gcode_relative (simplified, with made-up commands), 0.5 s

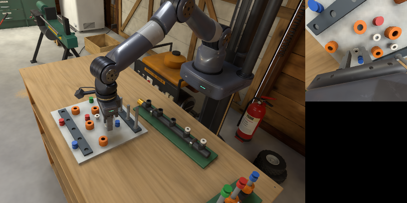R 679 71 36, -1 0 -100, -21 -98 0, 34. Base. Camera 928 588 577, -53 -60 -60, -79 60 10

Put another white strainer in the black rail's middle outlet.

G91 G1 X-0.1 Y0.1 Z0.0 A-0.3 B-0.3 C0.0 S28.4
